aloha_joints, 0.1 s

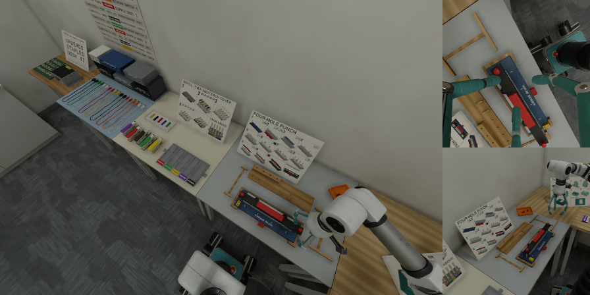R joints 101 59 -77 127 -75 104 131, 348 -186 252, 0 0 -100, -49 87 0, 60, tips 0 -36 200, 31 18 200, -31 18 200. Torso joints 311. Base. Camera 92 28 1042, 45 29 -85, 54 -84 -1
[1.766, 1.030, -1.335, 2.218, -1.310, 1.810, 2.283, 0.34, 0.000, -0.036, 0.200, 0.031, 0.018, 0.200, -0.031, 0.018, 0.200, 0.311, 0.000, 0.000, 0.000]

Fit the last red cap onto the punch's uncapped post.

done
